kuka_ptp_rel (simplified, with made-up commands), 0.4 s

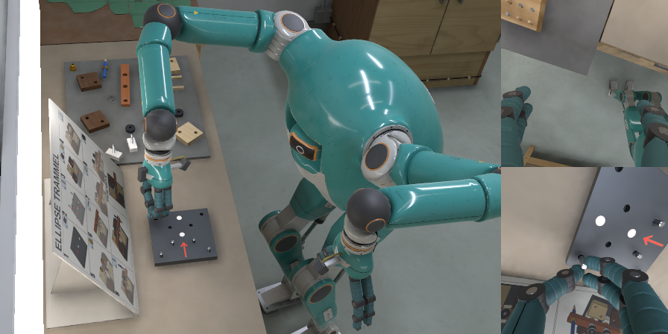R joints 125 46 -91 94 97 -64 -24, 548 9 45, 15 20 -97, -16 97 17, 0, tips 0 -9 145, 12 9 147, -12 4 145. L joints 68 132 -30 106 -53 95 -78, 353 463 238, 0 0 -100, 0 -100 0, 126, tips 0 75 145, 12 -74 147, -12 -74 147. Torso joints 376. Base. Camera 929 986 1339, -37 -57 -73, -89 46 9

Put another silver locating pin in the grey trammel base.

R: PTP_REL {A1 -0.40, A2 -0.17, A3 -0.15, A4 0.00, A5 -0.45, A6 0.34, A7 0.16}
